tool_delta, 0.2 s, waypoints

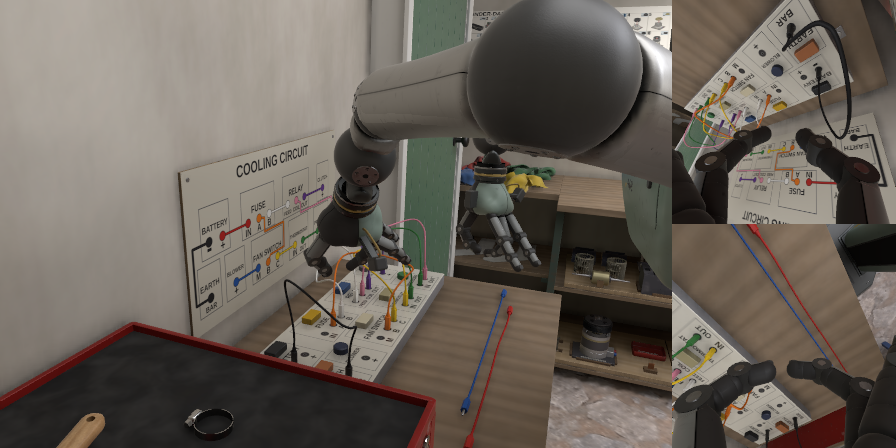R 290 366 985, -2 100 -9, 57 -6 -82, 9, tips 0 -16 128, 23 101 130, 0 10 130, -23 98 133. L 7 308 780, -12 83 54, -93 9 -35, 23, tips 0 21 145, 23 -102 129, 0 -20 147, -23 -102 129. Base. Camera 544, 0 29 96, 100 -1 0

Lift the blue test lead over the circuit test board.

R500514507498503485501t500502500i500501499m500503501r500505496 L501500500t500500500i500500501m500500499r500500500 B500500500
